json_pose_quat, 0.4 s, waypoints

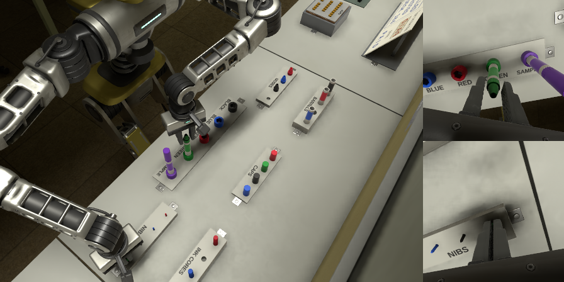R 369 -450 34, 0 0 -100, -18 -98 0, 3. L 293 -104 115, 0 0 -100, -44 -90 0, 26. Base. Camera 667 -479 906, -33 43 -84, 80 60 0
{"right": {"position": [0.369, -0.450, 0.034], "rotation": [0.001, 0.996, -0.088, 0.000], "gripper": 0.003}, "left": {"position": [0.293, -0.104, 0.115], "rotation": [0.000, -0.975, 0.224, -0.001], "gripper": 0.026}, "base": [0.000, 0.000, 0.000]}

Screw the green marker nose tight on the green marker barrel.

{"right": {"gripper": 0.000}, "left": {"position": [0.293, -0.104, 0.116], "rotation": [0.001, -0.975, -0.221, -0.001]}}
